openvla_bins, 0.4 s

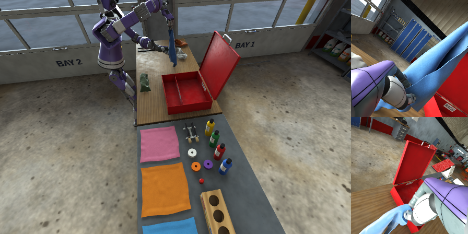R -45 -773 1276, 2 64 77, 67 56 -49, 0, tips 16 42 123, 17 53 124, 6 45 63, -10 43 56. L -67 -630 1465, 49 81 -33, -87 39 -31, 0, tips 17 -41 123, 21 -52 124, 6 -45 63, -10 -43 56. Base. Camera 1734, -2 -64 -76

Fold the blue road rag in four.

136 144 121 128 106 101 0 128 128 128 128 128 128 128 128 128 128 128 128 132 111 127 157 123 141 0 128 128 128 128 128 128 128 128 128 128 128 128 128 128 128
